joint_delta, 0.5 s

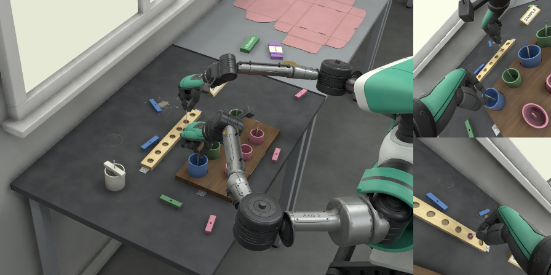R joints 94 22 -73 62 49 -65 43, 753 -114 75, 8 1 -100, 100 -1 8, 0, tips 15 39 125, 17 53 126, 7 44 74, -10 40 66, -22 39 60. L joints 110 43 -94 102 66 -57 47, 613 77 95, 6 -4 -100, -94 34 -7, 1, tips 15 -34 124, 16 -56 126, 7 -43 72, -10 -41 64, -21 -39 58. Torso joints 156. Base. Camera 88 1191 1191, 31 -70 -65, -89 -46 7

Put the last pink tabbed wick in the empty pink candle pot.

R502500501502501496500500t500503499i500498499m500500498r500500498l500500498 L549549520525580451445543t501530500i499468500m500500502r500500502l500500502 B500500500
